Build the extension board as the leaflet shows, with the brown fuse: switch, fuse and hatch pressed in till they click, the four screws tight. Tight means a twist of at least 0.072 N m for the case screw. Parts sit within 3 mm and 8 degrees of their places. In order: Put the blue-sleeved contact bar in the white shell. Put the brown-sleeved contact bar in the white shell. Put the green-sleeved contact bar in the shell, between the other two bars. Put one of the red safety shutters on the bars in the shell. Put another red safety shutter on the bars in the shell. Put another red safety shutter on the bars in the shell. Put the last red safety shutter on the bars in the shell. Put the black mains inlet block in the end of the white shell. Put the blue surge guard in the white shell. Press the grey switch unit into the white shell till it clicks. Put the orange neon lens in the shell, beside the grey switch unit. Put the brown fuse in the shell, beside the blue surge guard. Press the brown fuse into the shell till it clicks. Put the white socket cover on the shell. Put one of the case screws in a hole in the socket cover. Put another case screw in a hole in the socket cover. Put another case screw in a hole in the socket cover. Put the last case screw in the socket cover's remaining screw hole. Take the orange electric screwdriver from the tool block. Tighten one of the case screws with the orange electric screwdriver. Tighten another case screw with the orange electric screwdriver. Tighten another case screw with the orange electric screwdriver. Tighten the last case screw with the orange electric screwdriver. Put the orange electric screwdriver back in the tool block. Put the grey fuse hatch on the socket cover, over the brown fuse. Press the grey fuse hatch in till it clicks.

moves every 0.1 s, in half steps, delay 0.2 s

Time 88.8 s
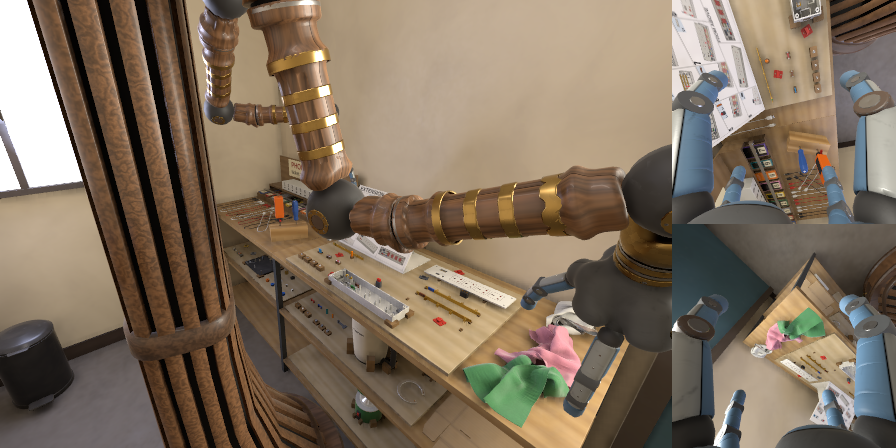C522 R596581335533588533438494578195t500390679i609500679m500609679r391500679e498546378 L493583574500600500467500406195t500610679i610500679m500390679r390500679e390509558

R535486585502482495500e497500499
R536478600504480494500e499500503
R530476606506480493500e501500504
R523478609509480495500e501500504
R517482605508482497500e503500503
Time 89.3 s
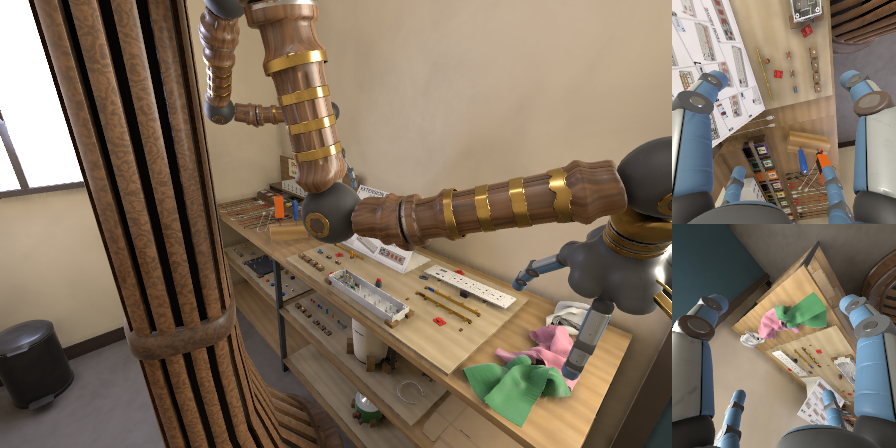C522 R604580355529588538427494568195t500390679i609500679m500609679r391500679e497546376 L493583574500600500467500406195t500610679i610500679m500390679r390500679e390509558

R517486587510492503500e508498504
R518490566509506507500e514496503
R517492551509514512500e517496505
R517492547509518514500e518496502
R516492545507518514500e519496499
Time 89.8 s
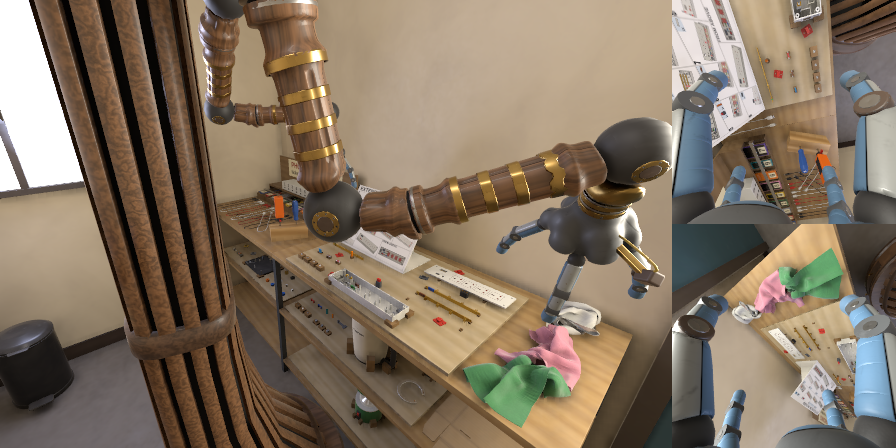C522 R610576381524585546421489560195t500390679i609500679m500609679r391500679e498546377 L493583574500600500467500406195t500610679i610500679m500390679r390500679e390509558

R516494543505518513500e519496499
R514494544505518513500e517496500
R511494543505518515500e518496498
R509496542505518515500e518496496
R508498540503518514500e516496496
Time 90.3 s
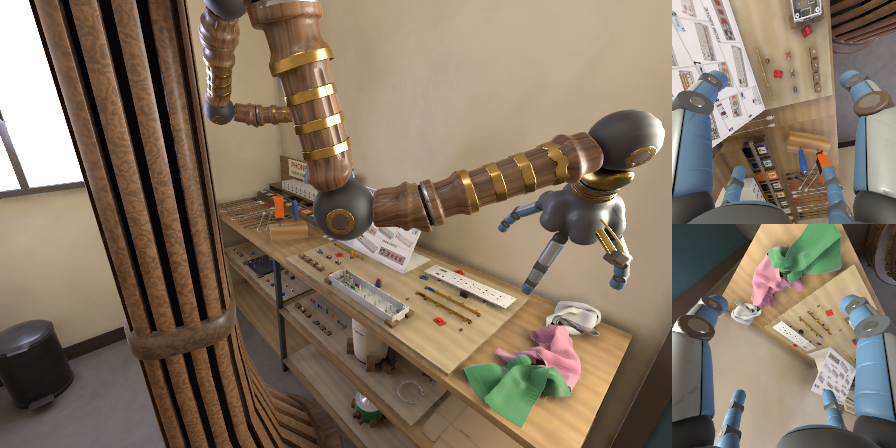C522 R614574393521586547433477571195t500390679i609500679m500609679r391500679e502545377 L493583574500600500467500406195t500610679i610500679m500390679r390500679e390509558

R508498540503520514500e518496496
R507500536501520515500e517496494
R504502535501520515500e516496492
R502504533501520515500e516494492
R499506532499520515500e516494490
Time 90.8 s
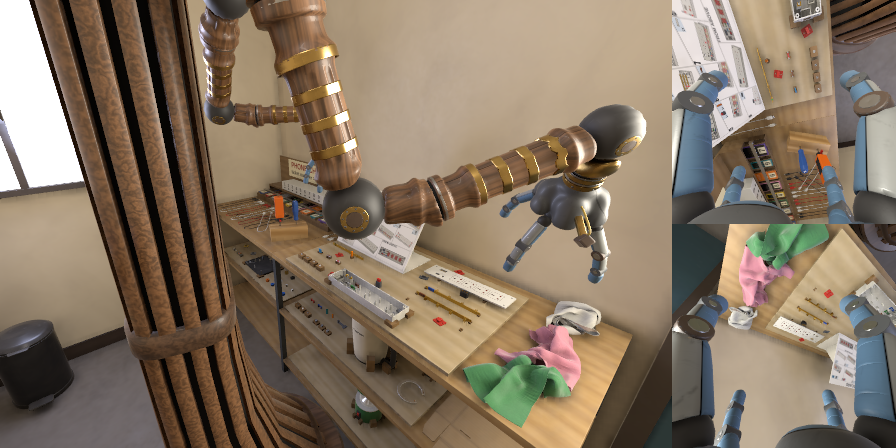C522 R617574406516588545454466582195t500390679i609500679m500609679r391500679e506544376 L493583574500600500467500406195t500610679i610500679m500390679r390500679e390509558

R498506529499520515500e516496490
R494510525499520515500e515496488
R493512526497520514500e514496486
R491514522495522515500e512496487
R490518519495522515500e512496485
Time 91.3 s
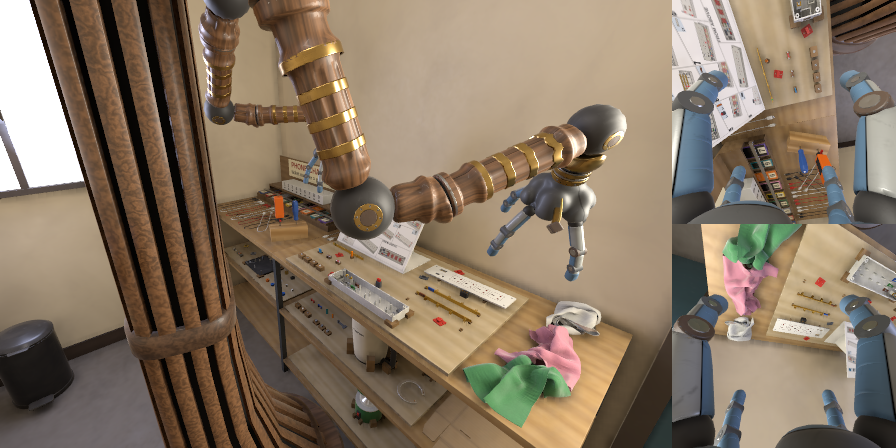C522 R617576416511590542477462589195t500390679i609500679m500609679r391500679e510543373 L493583574500600500467500406195t500610679i610500679m500390679r390500679e390509558

R491518516494520513500e515494484
R496512508491518512500e521492482
R503506497488516509500e528490477
R505506490486514507500e531488474
R505508483485514505500e530486472
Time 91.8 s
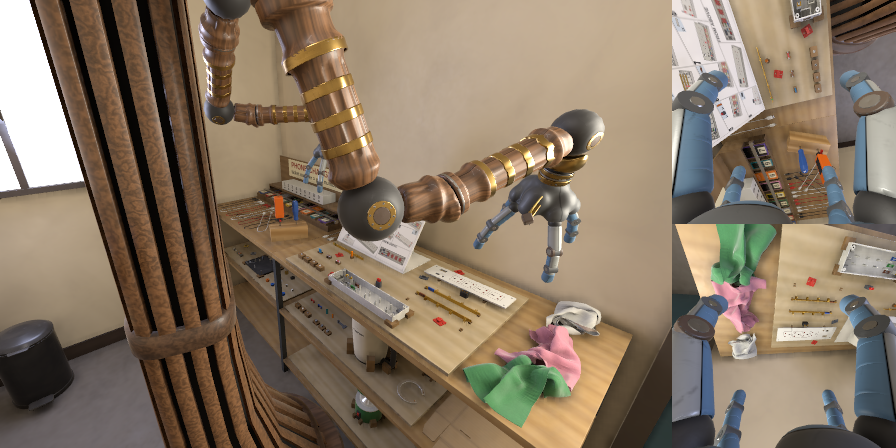C522 R615581421507594533500467594195t500390679i609500679m500609679r391500679e513542369 L493583574500600500467500406195t500610679i610500679m500390679r390500679e390509558

R503510478483516506500e528486471
R500514470482516504500e526486467
R496518465481516505500e526486465
R494522460481516505500e523484464
R493522458481516505500e522484462
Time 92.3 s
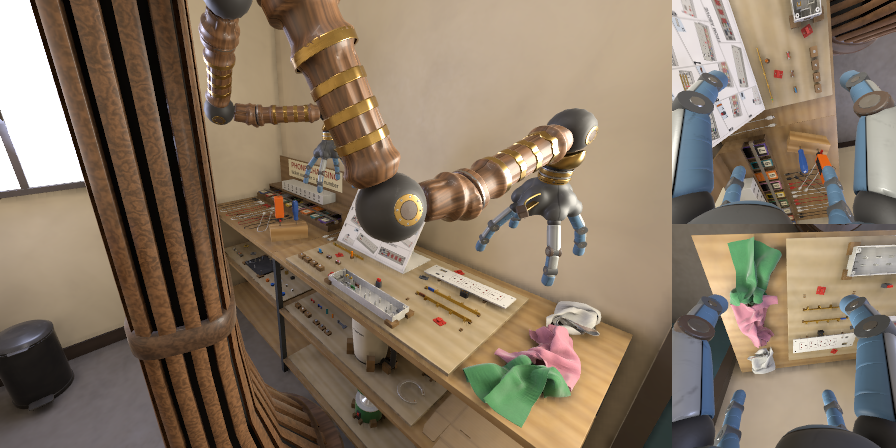C522 R616584416506598517516482597195t500390679i609500679m500609679r391500679e520539361 L493583574500600500467500406195t500610679i610500679m500390679r390500679e390509558

R496514472486508503500e528480460
R505492507500490500500e539472456
R508470540515474499500e547464455
R504458556521468499500e551460458
R495458557522468501500e549460459
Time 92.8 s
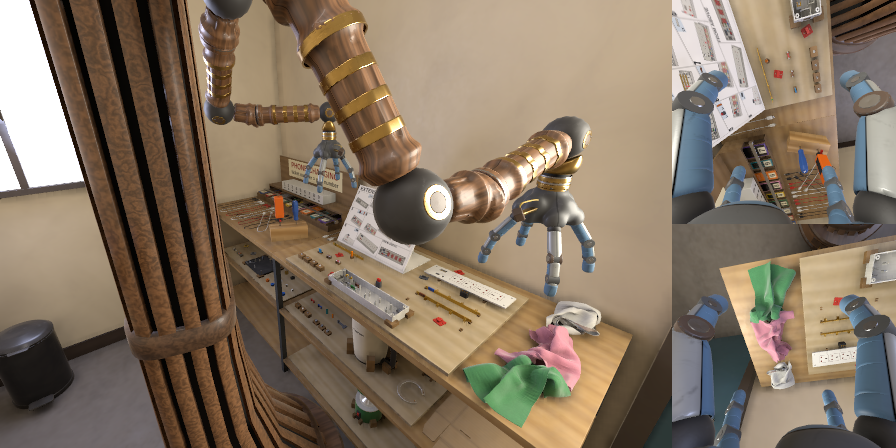C522 R615588410504600504523495597195t500390679i609500679m500609679r391500679e526534350 L493583574500600500467500406195t500610679i610500679m500390679r390500679e390509558

R486462550523468504500e545460460
R480464537521470505500e540458458
R480468509516474503500e529460451
R488480468508480499500e510468445
R494490438501486496500e495478446
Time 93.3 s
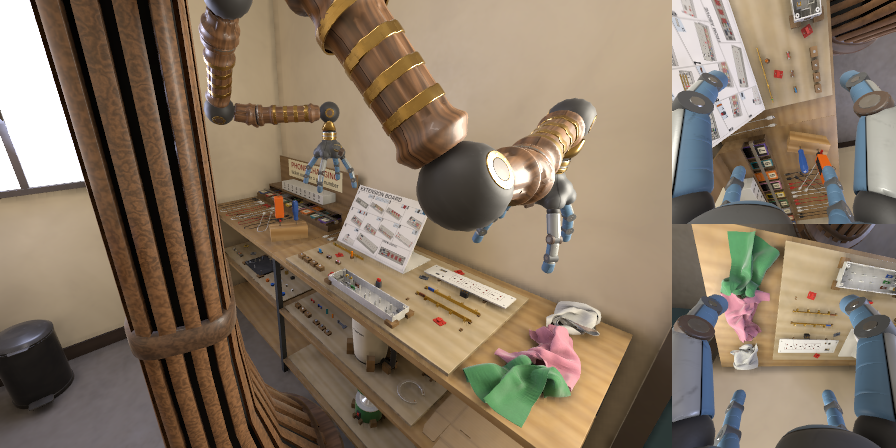C522 R613578424499598522495478598195t500390679i609500679m500609679r391500679e538524339 L493583574500600500467500406195t500610679i610500679m500390679r390500679e389509558

R497496429496490495500e488484451
R495500427493492494500e486486456
R492500431493494494500e484486457
R490502433492494496500e485484459
R487502435493494498500e484486461
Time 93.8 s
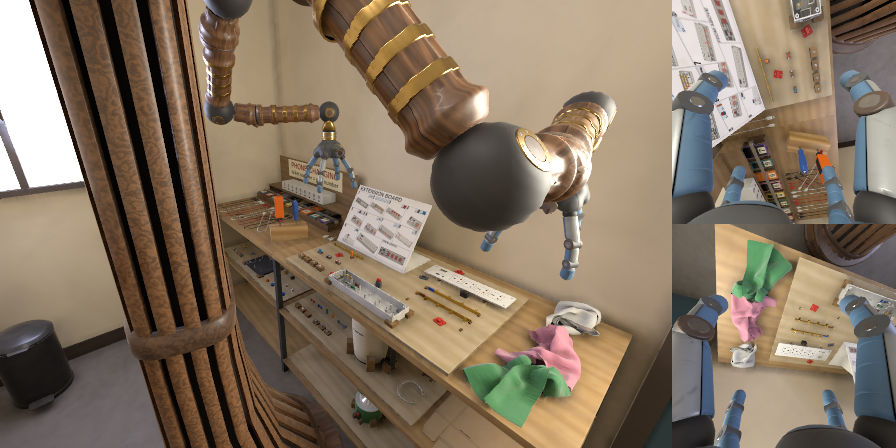C522 R612576410501598521482480596195t500390679i609500679m500609679r391500679e535518324 L493583574500600500467500406195t500610679i610500679m500390679r390500679e389509558

R485502435493494498500e482486462
R484504438493494498500e481486464
R481504441493494498500e481488466
R478504444493494498500e479488467
R476504445494494500500e480488469
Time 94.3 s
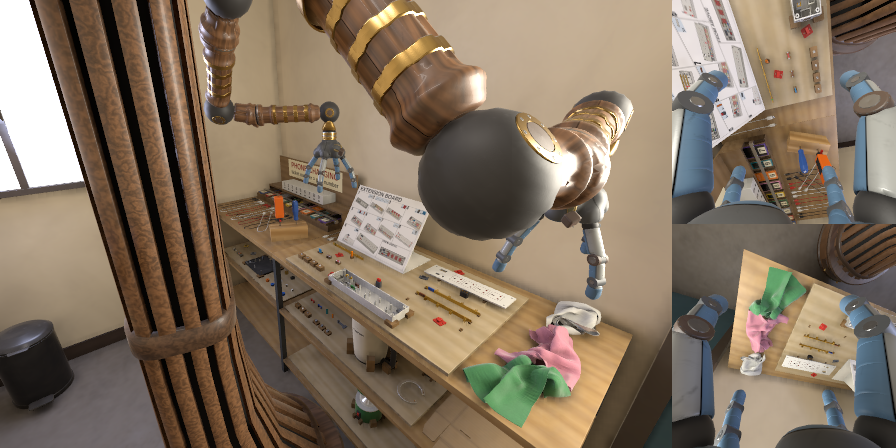C522 R609577392503599515476486596195t500390679i609500679m500609679r391500679e529515312 L493583574500600500467500406195t500610679i610500679m500390679r390500679e390509558

R476506447494494500500e479488472
R476506451494494500500e480490473
R476504453494496500500e480488475
R475504456494496502500
R474506458494496502500
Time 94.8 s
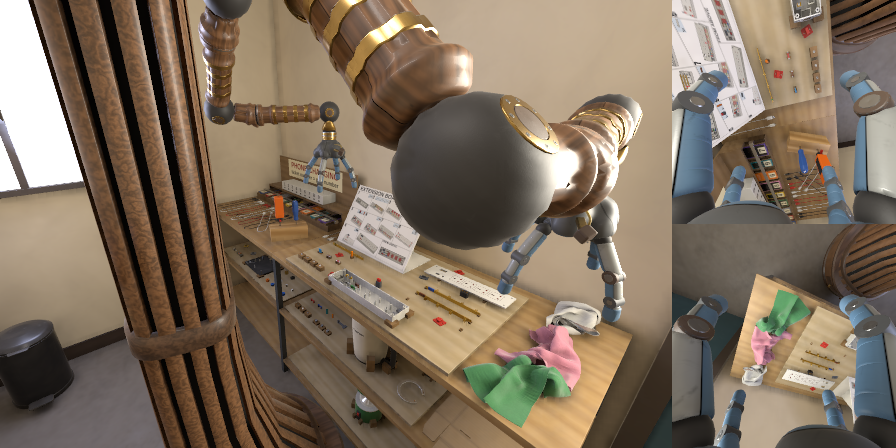C522 R603579378504599510471492595195t500390679i609500679m500609679r391500679e521512303 L493583574500600500467500406195t500610679i610500679m500390679r390500679e390509558

R473506461496496501500
R474504463496496501500
R474504465496496501500
R474504469496498501500
R475504473496498501500
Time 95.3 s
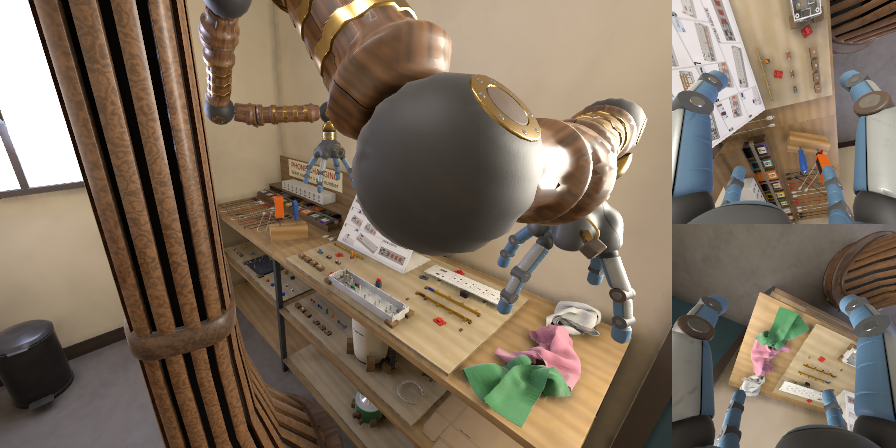C522 R596580366503600505467496594195t500390679i609500679m500609679r391500679e513510296 L493583573500600500467500406195t500610679i610500679m500390679r390500679e390509558

R478504474497496503500
R478504476
R479502478498498501500
R480502480498498501500
R480502482498498501500
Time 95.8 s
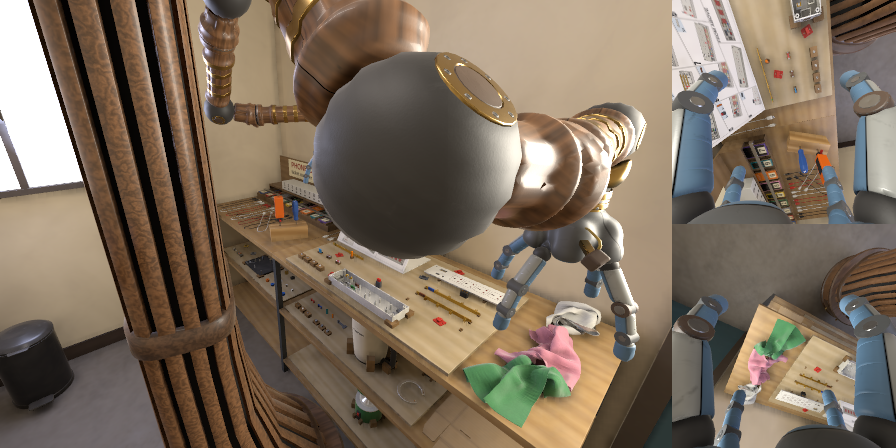C522 R590582358501600502464498593195t500390679i609500679m500609679r391500679e507508292 L493583574500600500467500406195t500610679i610500679m500390679r390500679e390509558

R484502485498498501500
R485502488499498503500
R488502490
R490500489498500501500
R490500491
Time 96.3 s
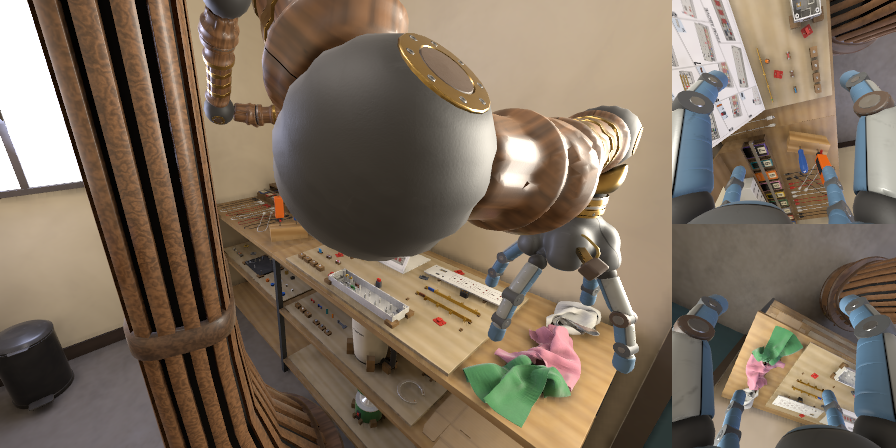C522 R586583354501600501462499593195t500390679i609500679m500609679r391500679e503507289 L493583573500600500467500406195t500610679i610500679m500390679r390500679e390509558

R493500494
R495500498
hold
R497498499
hold
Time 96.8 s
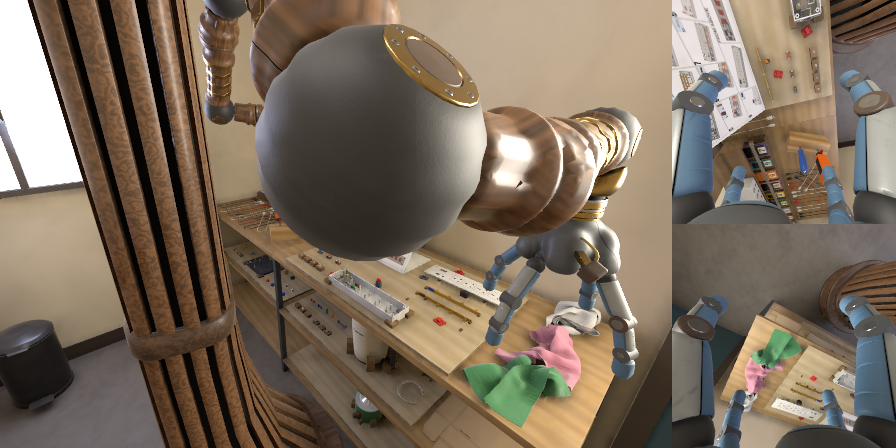C522 R584583352500600500462500593195t500390679i609500679m500609679r391500679e502506288 L493583573500600500467500406195t500610679i610500679m500390679r390500679e390509558

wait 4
R495498498
hold
hold
hold
B500500504
B501500515
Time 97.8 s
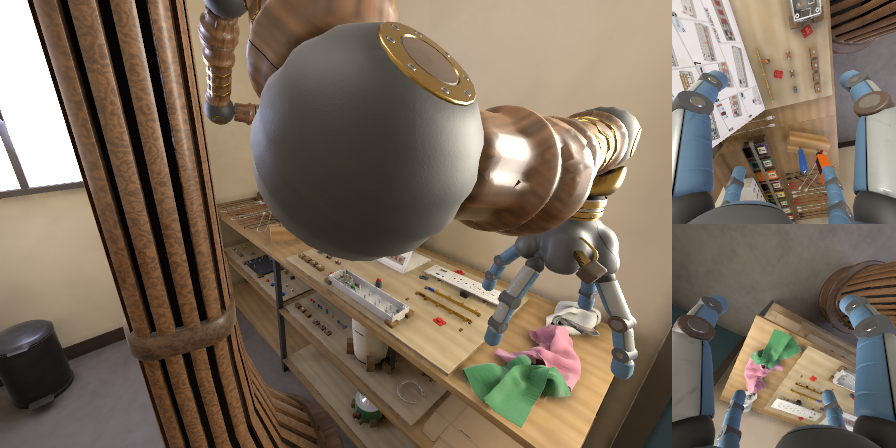C522 R584583352500600500462500593195t500390679i609500679m500609679r391500679e501506288 L493583573500600500467500406195t500610679i610500679m500390679r390500679e390509558

B503500530
B504500544
B504500555
B505501563
B506501569
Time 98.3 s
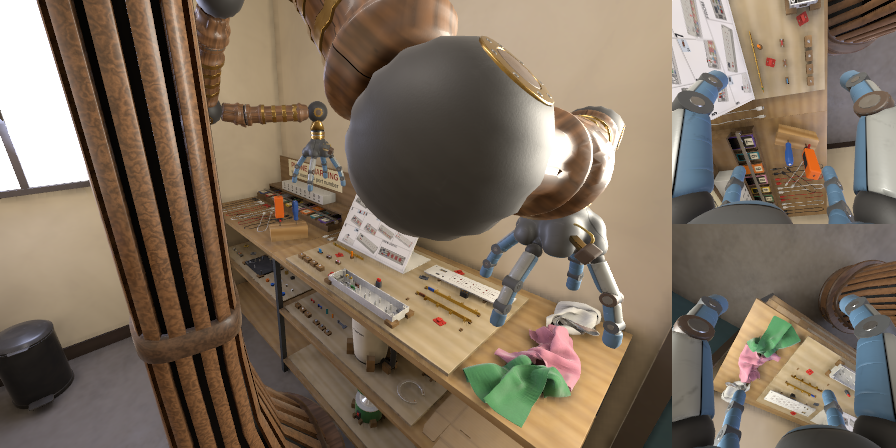C522 R591583368500600500453500588195t500390679i609500679m500609679r391500679e513506294 L478583579499600501477500403195t500610679i610500679m500390679r390500679e379509555

L496500499499500498500 B506501571
B506500570
B505500565
B504500558
B504500547
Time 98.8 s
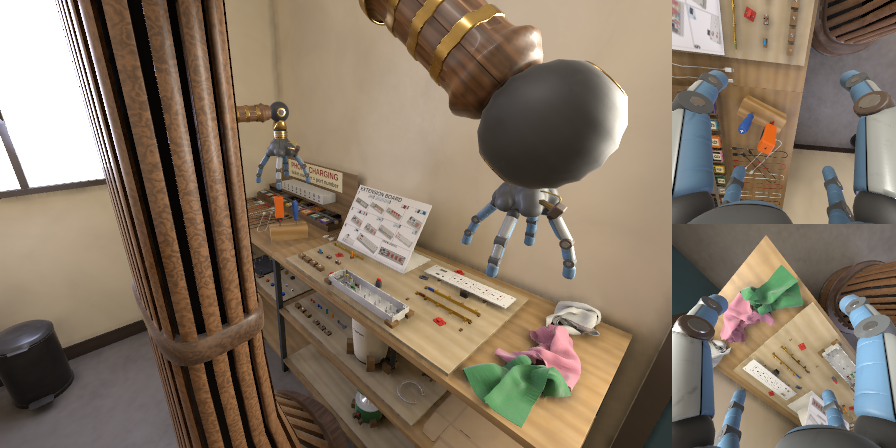C522 R601583408500600500433500575195t500390679i609500679m500609679r391500679e545506320 L441583587500600500500500400195t500610679i610500679m500390679r390500679e349509538

B503500534
B502500519
hold
hold
hold
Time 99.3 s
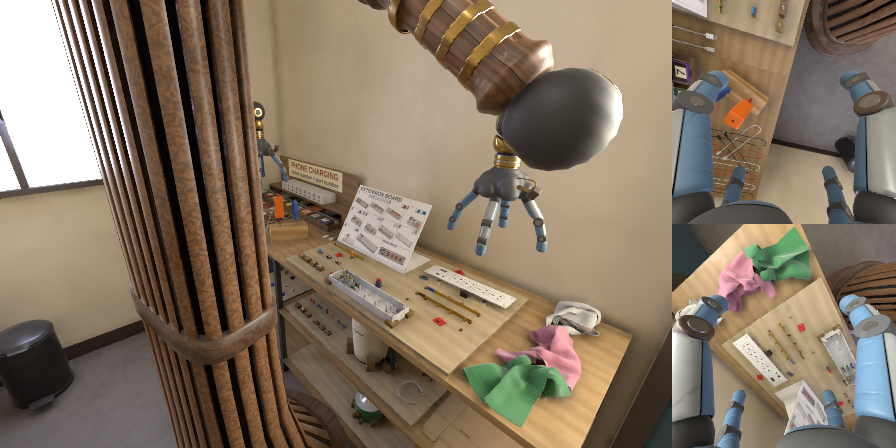C522 R603583435500600500423500563195t500390679i609500679m500609679r391500679e561506339 L417583587500600500516500401195t500610679i610500679m500390679r390500679e333509523

L499498498
hold
hold
hold
hold
hold
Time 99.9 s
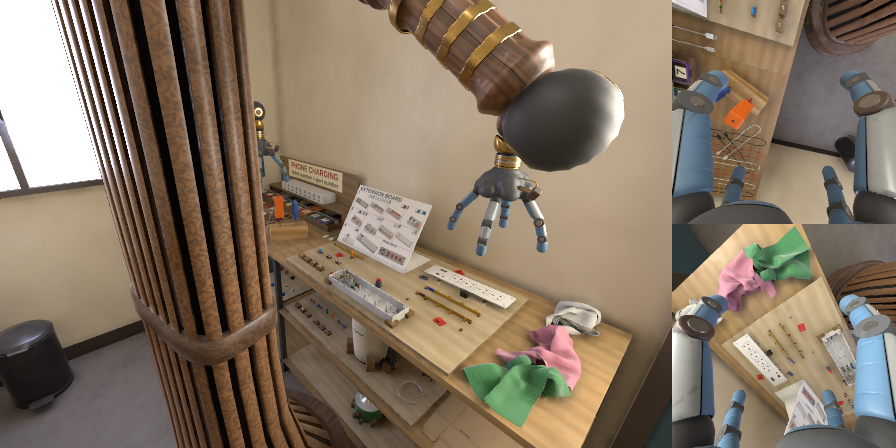C522 R603583435500600500423500563195t500390679i609500679m500609679r391500679e561506340 L417583587500600500516500401195t500610679i610500679m500390679r390500679e334509524

Re504508501 Le499508504
hold
R497496499e506514500 L499496498e498514507
Re506516500 Le498516507
R499498498e508520499 Le498520507
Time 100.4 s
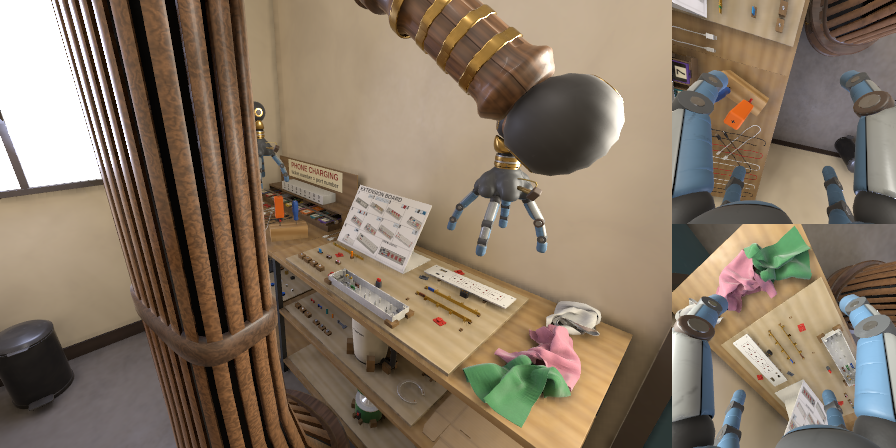C522 R603583435500600500423500563195t500390679i609500679m500609679r391500679e561507339 L417583587500600500516500401195t500610679i610500679m500390679r390500679e333510524

Re508518499 Le498520507
Re508522499 Le497522510
Re511524500 Le498524511
Re513526500 Le498526511
Re513526500 Le498528511
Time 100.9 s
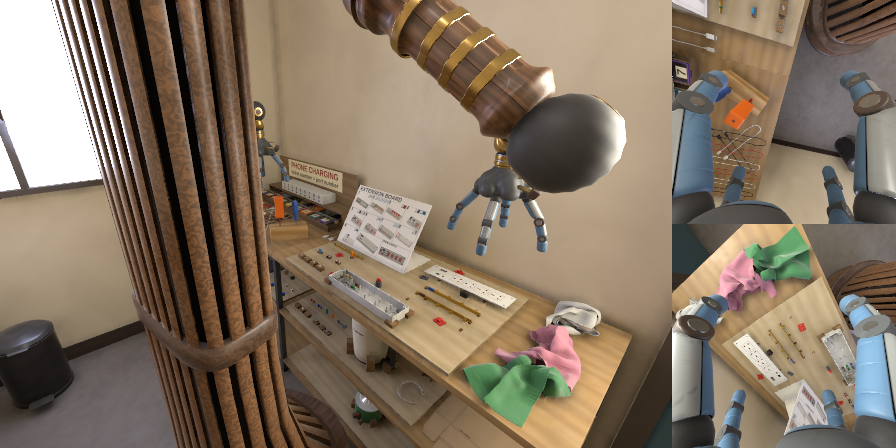C522 R603583435500600500423500563195t500390679i609500679m500609679r391500679e563512338 L417583586500600500516500401195t500610679i610500679m500390679r390500679e332516525

Re513528500 Le498528513
Re513528502 Le498528513
Re513528502 Le498528513
Re513526502 Le498528513
Re513526502 Le498528513
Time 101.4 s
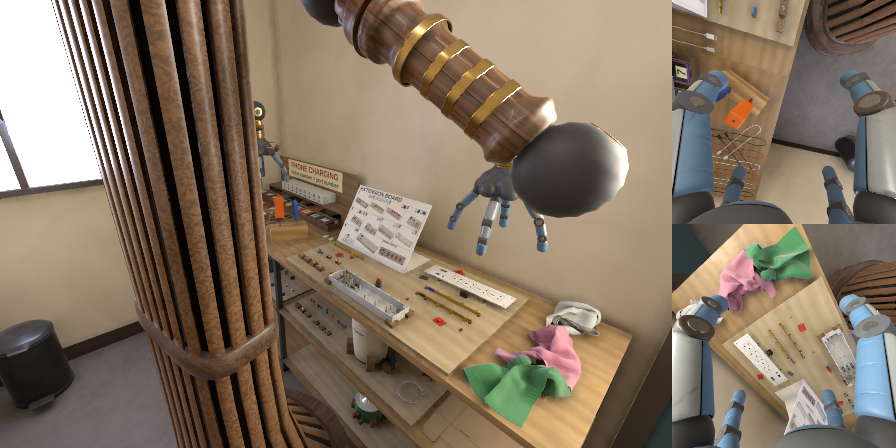C522 R603583435500600500423500563195t500390679i609500679m500609679r391500679e565520338 L417583586500600500516500401195t500610679i610500679m500390679r390500679e331523528

Re513526502 Le499528515
Re514528503 Le499528515
Re514528503 Le499528515
Re516526503 Le502528516
Re516526503 Le502528516
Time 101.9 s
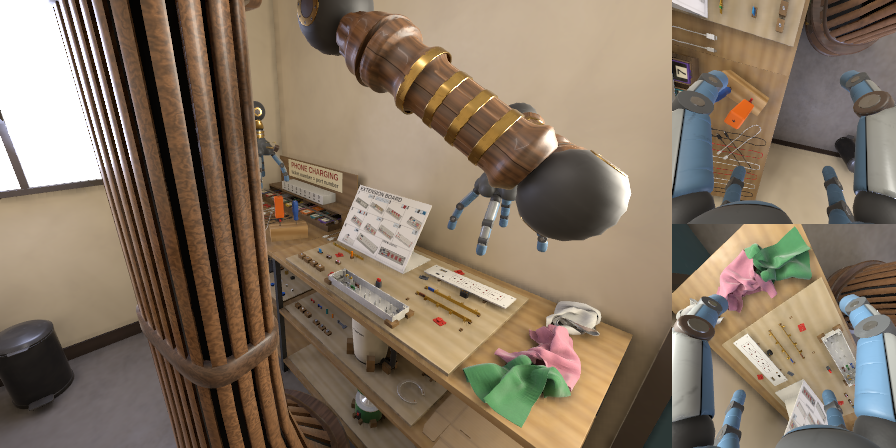C522 R603583435500600500423500563195t500390679i609500679m500609679r391500679e568527337 L417583587500600500516500401195t500610679i610500679m500390679r390500679e330531531

Re516526503 L497500499e500526517
Re517526505 Le500526517
Re517526505 Le502526518
Re517524505 Le502526518
R499500498e517524505 Le502524518
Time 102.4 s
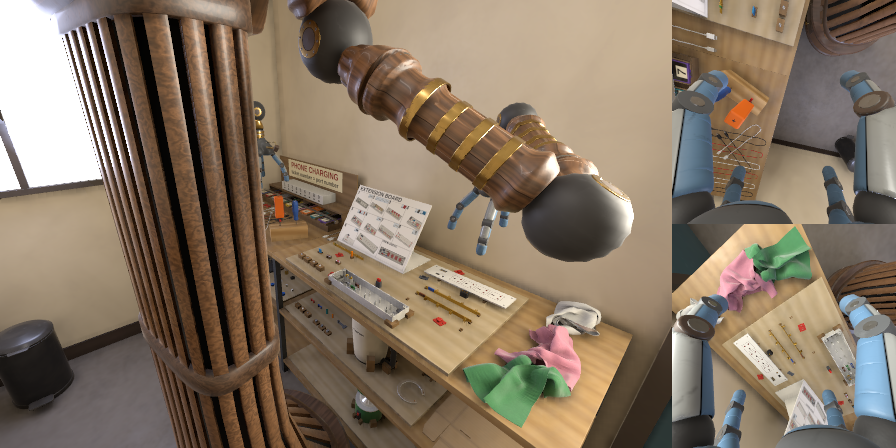C522 R603583435501600500423500563195t500390679i609500679m500609679r391500679e572534338 L417583587500600500516500401195t500610679i610500679m500390679r390500679e330538535

Re515522505 Le502522518
Re512518504 Le501518515
Re510514505 L499500498e502514512
Re510512505 Le502512510
R497502499
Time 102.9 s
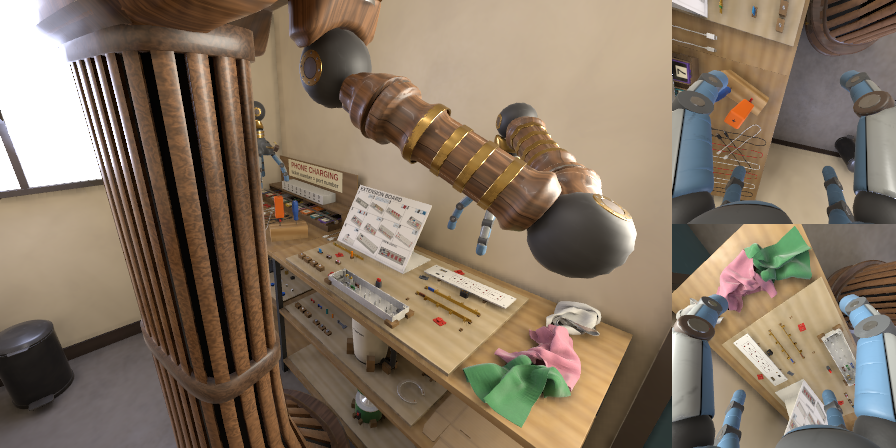C522 R603583435500600500423500563195t500390679i609500679m500609679r391500679e575540338 L417582587500600500516500401195t500610679i610500679m500390679r390500679e330545539

Re506508504 Le503508508
L497502499
hold
hold
hold
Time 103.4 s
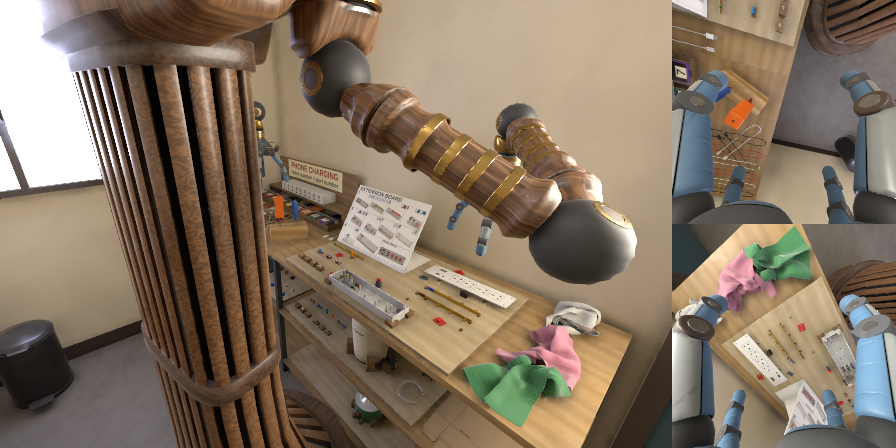C522 R603583435500600500423500563195t500390679i609500679m500609679r391500679e577543339 L417583586500600500516500401195t500610679i610500679m500390679r390500679e330547540

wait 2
Ri505500498r495500498
Ri517500492r483500492
Ri522500489r478500489
Ri524500486r476500486
Ri518500489r482500489
Ri512500491r488500491
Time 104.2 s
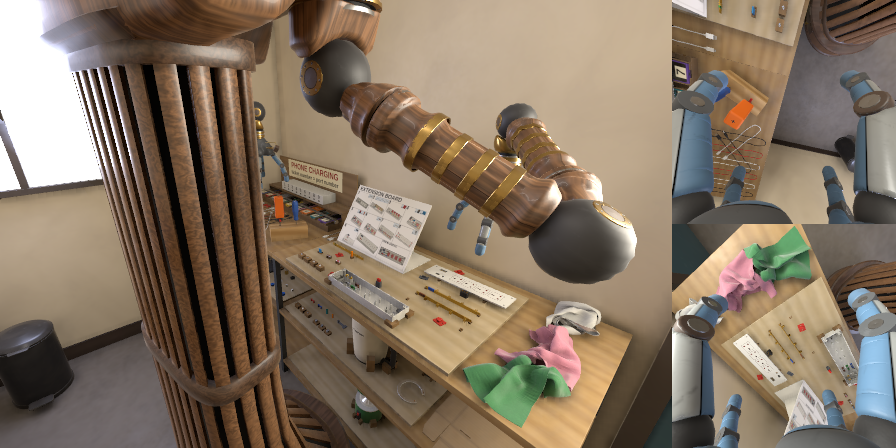C522 R603583435500600500423500563195t500390679i623500673m500609679r377500673e577543339 L417583586500600500516500401195t500610679i610500679m500390679r390500679e330547540

Ri509500493r491500493
Ri506500495r494500495
Rt500502500m500498500
R498508507500504500500t500508500m500492500e511488502
R498520518500508500500t500512500m500488500e523474504
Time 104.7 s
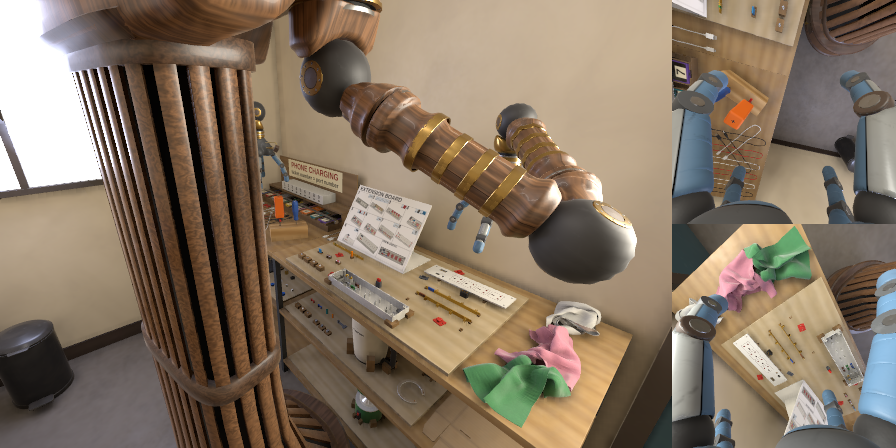C522 R603583435500600500423500563195t500390679i644500659m500609679r356500659e577543339 L417583586500600500516500401195t500610679i610500679m500390679r390500679e330547540

R497526527500516500500t500511500m500489500e527470509
R498528530500524500500t500508500m500489500e526472514
R497526533502526499500t500506500m500489500e525474516
R496526531502528499500t500505500m500489500e524478519
R498526529502528499500t500506500m500489500e519496527
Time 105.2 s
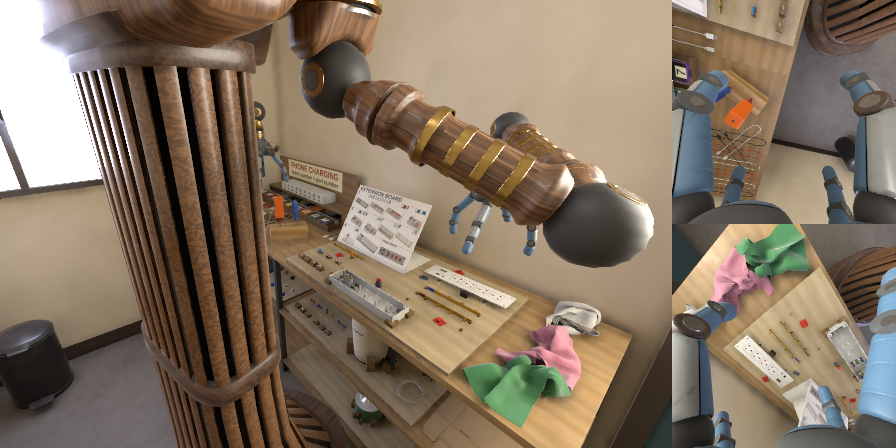C522 R603588441500600499431501572172t500404679i646500657m500595679r354500657e582537341 L417583587500600500516500401195t500610679i610500679m500390679r390500679e330547541

R498528530502528499500t500507500m500489500e510518528
R497528533502528499500t500508500m500489500 L499498498
R496528531500528500500t500508500m500489500
R496528531500528500500t500508500m500489500
R496528531502528499500t500508500m500488500
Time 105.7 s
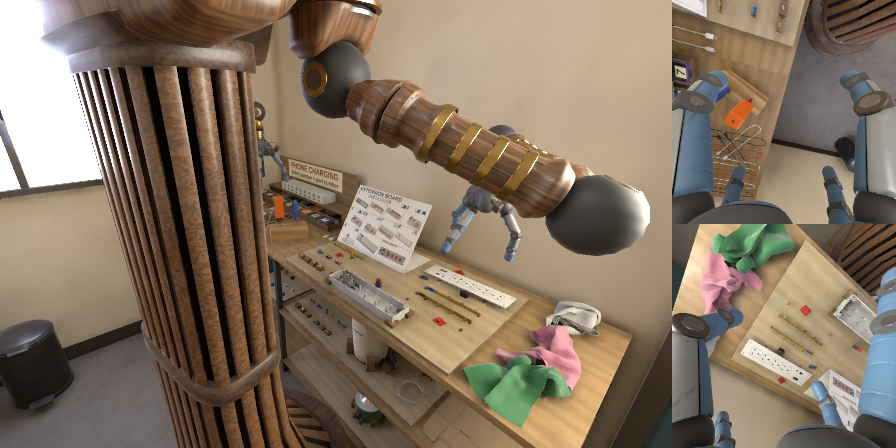C522 R602596449500600500451500587148t500413679i646500657m500580679r354500657e586538347 L417583586500600500516500401195t500610679i610500679m500390679r390500679e330547541

R498528529502526499500t500508500m500488500
R498528529500526500500t500508500m500488500
R498530529500528500500t500508500m500488500
R498532529501528497500t500511500m500487500
R497532527501528497500t500512500m500487500
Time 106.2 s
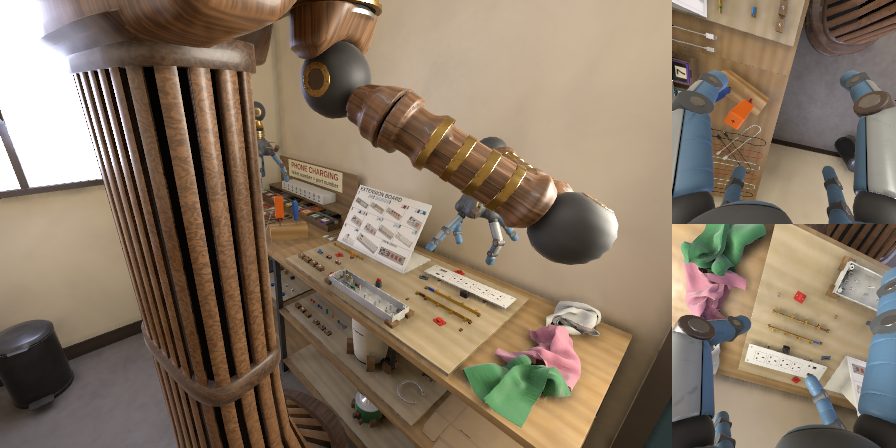C522 R602604458500600500478500598115t500427679i646500657m500562679r354500657e586546356 L417583586500600500516500401195t500610679i610500679m500390679r390500679e330547541

R496532525500528500500t500512500m500487500
R498532524500528500500t500513500m500487500
R498534524502528499500t500513500m500487500
R497536520502528499500t500513499m500487499
R497536520501528497500t500513499m500486499e491524522
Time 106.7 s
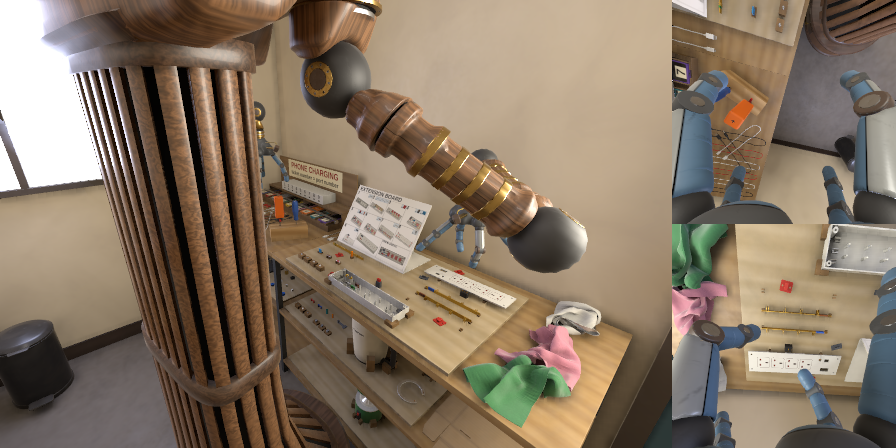C522 R602614466500600499505501600079t500444679i646500657m500543679r354500657e584555364 L417583587500600500516500401195t500610679i610500679m500390679r390500679e330547541

R498536518499528498500t500513500m500487500
R499538515500528500500t500512500m500488500
R498540513502528499500t500511500m500488500
R498540511502526499500t500512500m500494499
R499540509500526500500t500512500m500494499
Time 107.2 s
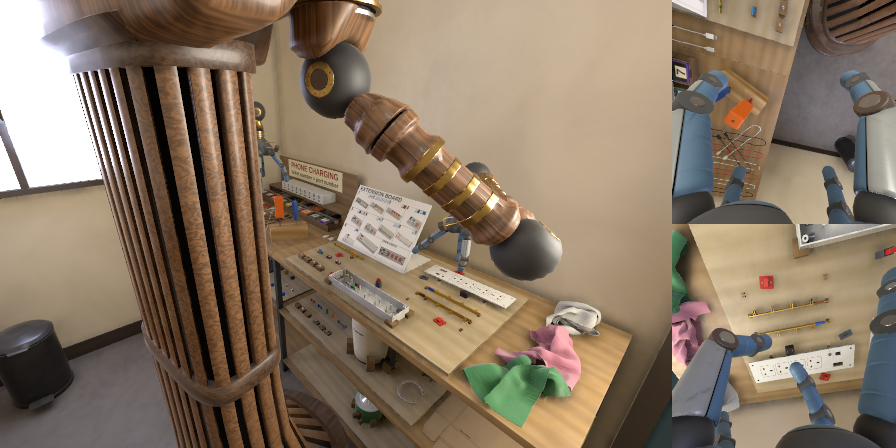C522 R601624472500600499532501595040t500465679i646500657m500524680r354500657e581562370 L417583587500600500516500401195t500610679i610500679m500390679r390500679e330547541

R498540507499528498500t500512500
R498542505501528497500t500502499i499500501m500494498r501500501
R499544504502528499500t500509494i496500503m500482490r504500503
R499544503500526500500t500504500i499500500m500500501r501500500
R498542501499522498500t500510497i498500502m500491495r502500502
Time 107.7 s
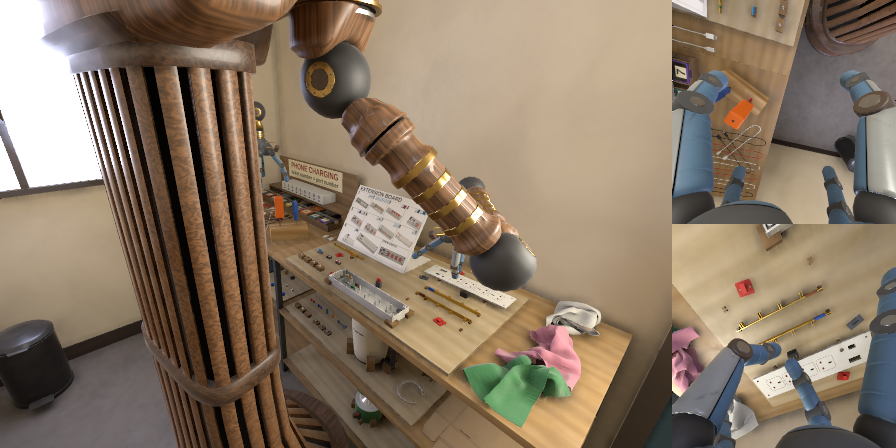C522 R601636475500600500556500583014t500481679i646500657m500515678r354500657e574571374 L417583587500600500516500401195t500610679i610500679m500390679r390500679e330547540

R498542501501520497500t500515492i494500505m500483488r506500505e482518509
R500544500502520499500t500498502i502500499m500507503r498500499e484516508
R500538500500518500500
R499530498500514500500
R499518498502508499500
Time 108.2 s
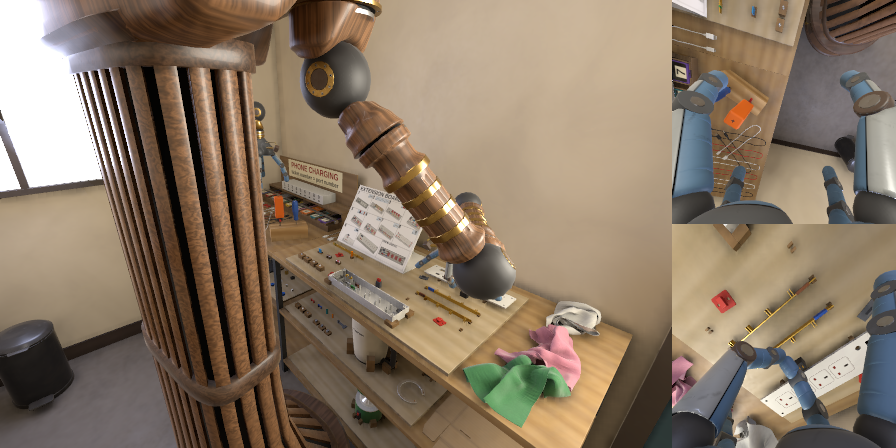C522 R601648476500600500573500568000t500490675i641500662m500505673r359500662e568577377 L417583587500600500516500401195t500610679i610500679m500390679r390500679e330547540

R501508497
hold
hold
R498512501
R498524501
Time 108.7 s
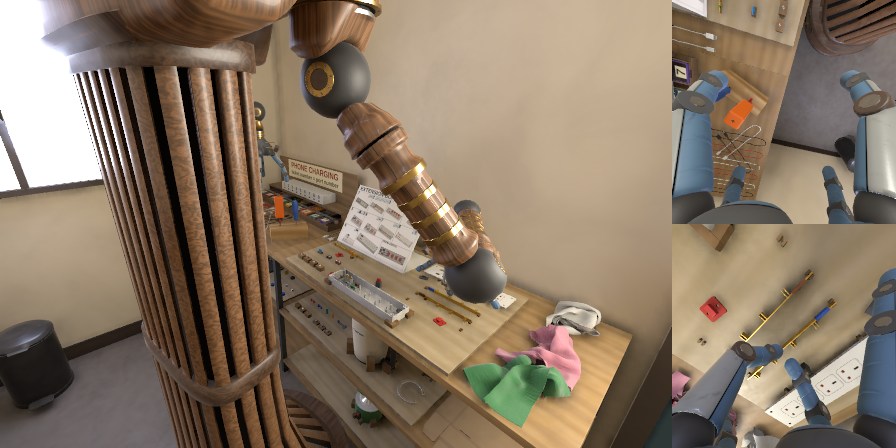C522 R601653476500600500578500563011t500484679i645500659m500515679r355500659e566579378 L417583587500600500516500401195t500610679i610500679m500390679r390500679e330547540

R498532501
R499532498
R499524498499500498500
R501516497
hold
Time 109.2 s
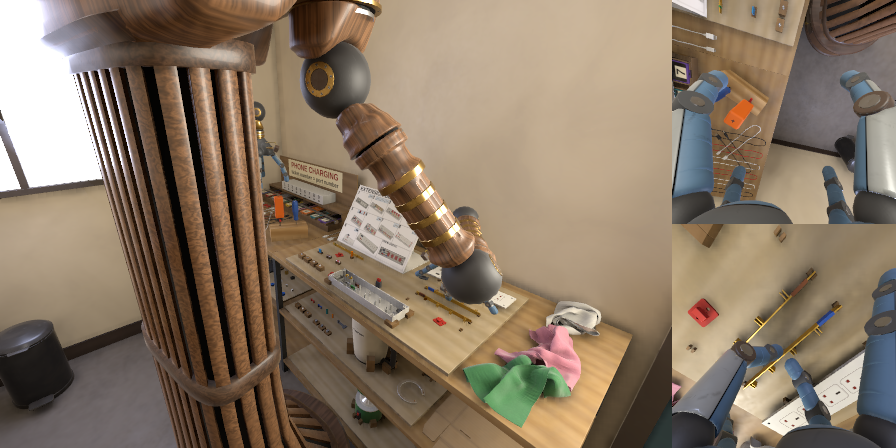C522 R601660477499600500578500563011t500484679i645500659m500515679r355500659e564581379 L417583587500600500516500401195t500610679i610500679m500390679r390500679e330547541

hold
R499500498t500503500m500498500
Rt500505500m500496500
Rt500505500m500495500
Rt500506500m500495500
Rt500506500m500495500
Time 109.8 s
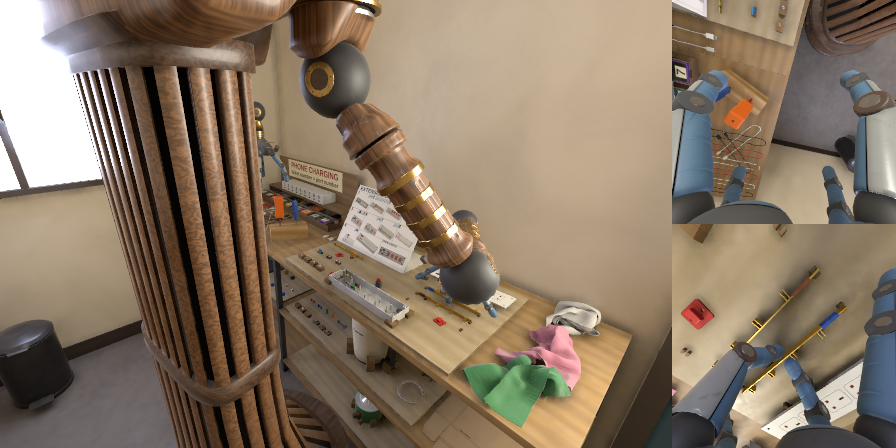C522 R601662477500600500578500563008t500486679i645500659m500514679r355500659e564581380 L417583587500600500516500401195t500610679i610500679m500390679r390500679e330547541

Rm500495500
Rt500504497m500495497r499500499
Rt500506495i497500503m500491494r503500503
Ri493500506m500492494r507500506
R501496497t500508497i491500507m500492496r508500507
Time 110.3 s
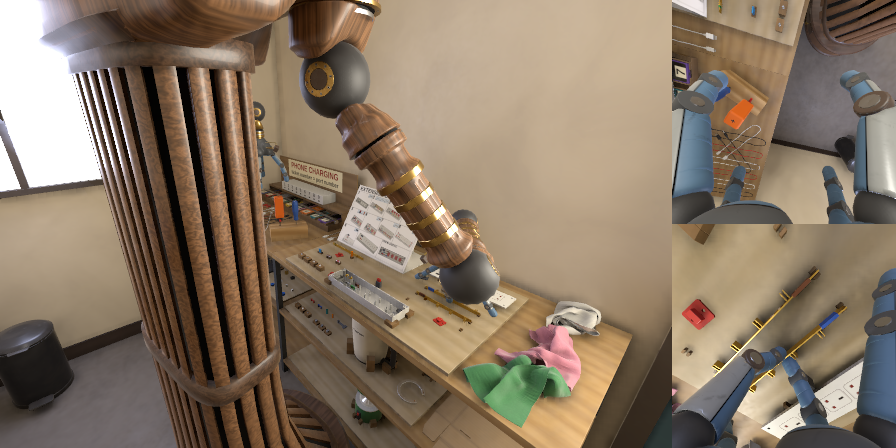C522 R601661477500600499578500563000t500491680i645500659m500509680r355500659e564581380 L417583587500600500516500401195t500610679i610500679m500390679r390500679e330547541

R501488497t500507497i492500506r508500506
R499480498i494500504r506500504
R499474498i493500505m500490495r505500503
R499474498i493500505r506500504
R499476498i493500504r507500505e513490500
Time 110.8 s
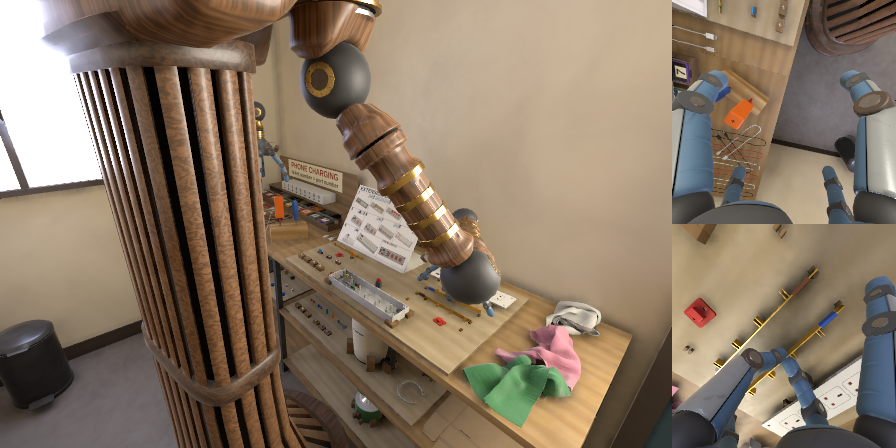C522 R601660477500600500578500563000t500492679i634500667m500509679r366500667e564581379 L417583587500600500516500401195t500610679i610500679m500390679r390500679e330547541

R499484498i497500502m500491495r507500504
hold
R499498498i497500501r501500500
Ri498500501r503500501
hold
